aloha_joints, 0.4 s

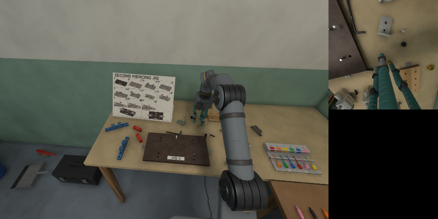R joints 15 -21 48 64 -23 81 -136, 672 16 62, -1 0 -100, 87 49 -1, 40. Torso joints 668. Base. Camera 24 176 710, 75 7 -66, 9 -100 0
[0.255, -0.374, 0.835, 1.122, -0.398, 1.412, -2.372, 0.31, 0.668, 0.000, 0.000, 0.000]

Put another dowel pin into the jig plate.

[0.247, -0.362, 0.853, 1.089, -0.404, 1.418, -2.384, 0.31, 0.668, 0.000, 0.000, 0.000]
